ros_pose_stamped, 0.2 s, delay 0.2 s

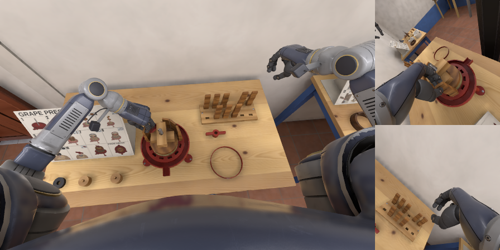R 467 -342 408, 17 4 -98, 96 20 17, 16, tips 15 31 124, 24 63 125, 6 62 125, -10 40 66, -22 39 59. L 375 145 235, -2 -1 -100, 26 97 -1, 5, tips 15 -37 124, 24 -56 125, 5 -57 124, -10 -43 56, -22 -41 51. Base. Head -5 65. Camera 94 -6 844, 42 -4 -91, -9 -100 0
right_pose: {position: {x: 0.4672, y: -0.3416, z: 0.4080}, orientation: {x: 0.628, y: 0.773, z: 0.069, w: 0.054}}
right_gripper: {position: 0.0161}
right_thumb: {thumb_x: 0.0150, thumb_y: 0.0314, thumb_z: 0.1240}
right_index: {index_x: 0.0241, index_y: 0.0625, index_z: 0.1254}
right_middle: {middle_x: 0.0064, middle_y: 0.0625, middle_z: 0.1252}
right_ring: {ring_x: -0.0098, ring_y: 0.0404, ring_z: 0.0660}
right_little: {little_x: -0.0217, little_y: 0.0394, little_z: 0.0591}
left_pose: {position: {x: 0.3748, y: 0.1450, z: 0.2348}, orientation: {x: -0.130, y: -0.991, z: 0.004, w: 0.008}}
left_gripper: {position: 0.0047}
left_thumb: {thumb_x: 0.0151, thumb_y: -0.0368, thumb_z: 0.1241}
left_index: {index_x: 0.0238, index_y: -0.0563, index_z: 0.1253}
left_middle: {middle_x: 0.0054, middle_y: -0.0566, middle_z: 0.1245}
left_ring: {ring_x: -0.0100, ring_y: -0.0429, ring_z: 0.0563}
left_little: {little_x: -0.0218, little_y: -0.0414, little_z: 0.0513}
base: {forward: 0.0000, left: 0.0000, turn_left: 0.000}
head: {pan: -0.089, tilt: 1.135}

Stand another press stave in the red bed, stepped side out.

right_pose: {position: {x: 0.4670, y: -0.3414, z: 0.4081}, orientation: {x: 0.628, y: 0.773, z: 0.069, w: 0.054}}
right_gripper: {position: 0.0164}
right_thumb: {thumb_x: 0.0152, thumb_y: 0.0319, thumb_z: 0.1241}
right_index: {index_x: 0.0241, index_y: 0.0621, index_z: 0.1254}
right_middle: {middle_x: 0.0064, middle_y: 0.0626, middle_z: 0.1252}
right_ring: {ring_x: -0.0098, ring_y: 0.0404, ring_z: 0.0661}
right_little: {little_x: -0.0213, little_y: 0.0395, little_z: 0.0583}
left_pose: {position: {x: 0.3746, y: 0.1452, z: 0.2267}, orientation: {x: -0.130, y: -0.991, z: 0.004, w: 0.007}}
left_gripper: {position: 0.0000}
left_thumb: {thumb_x: 0.0171, thumb_y: -0.0564, thumb_z: 0.1164}
left_index: {index_x: 0.0218, index_y: -0.0465, index_z: 0.1215}
left_middle: {middle_x: 0.0052, middle_y: -0.0480, middle_z: 0.1199}
left_ring: {ring_x: -0.0102, ring_y: -0.0428, ring_z: 0.0560}
left_little: {little_x: -0.0211, little_y: -0.0406, little_z: 0.0521}
